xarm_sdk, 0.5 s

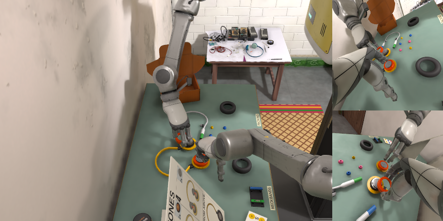R 548 114 56, -1 0 -100, -33 94 0, 46, tips 13 18 134, 26 80 136, 7 80 135, -11 46 60. L 451 247 65, 0 0 -100, -50 87 0, 104, tips 9 10 133, 26 -112 135, 6 -112 135, -11 -44 71. Camera 528 898 887, 7 -74 -67, -100 -3 -6
right.set_servo_cartesian([548.5, 113.6, 55.8, -180.0, -0.4, -160.6])
right.set_gripper_position(377)
right.move_thumb(13.2, 18.0, 134.2)
right.move_index(26.0, 80.3, 135.5)
right.move_middle(6.6, 80.1, 134.9)
right.move_ring(-11.3, 46.3, 60.2)
left.set_servo_cartesian([450.8, 247.2, 65.4, 179.9, 0.1, -150.2])
left.set_gripper_position(850)
left.move_thumb(8.8, 9.9, 133.1)
left.move_index(25.9, -112.4, 134.9)
left.move_middle(6.4, -112.4, 135.5)
left.move_ring(-10.6, -43.6, 71.0)

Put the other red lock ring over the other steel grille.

right.set_servo_cartesian([549.5, 115.0, 54.2, -179.9, -0.3, -160.2])
right.set_gripper_position(255)
right.move_thumb(13.2, 34.0, 132.2)
right.move_index(24.9, 72.2, 134.5)
right.move_middle(6.5, 74.1, 133.9)
right.move_ring(-11.2, 46.1, 59.9)
left.set_servo_cartesian([450.8, 247.2, 65.3, 179.9, 0.1, -150.2])
left.move_thumb(9.0, 9.9, 133.1)
left.move_index(25.1, -112.3, 134.9)
left.move_middle(6.4, -112.5, 135.4)
left.move_ring(-10.6, -43.6, 70.6)
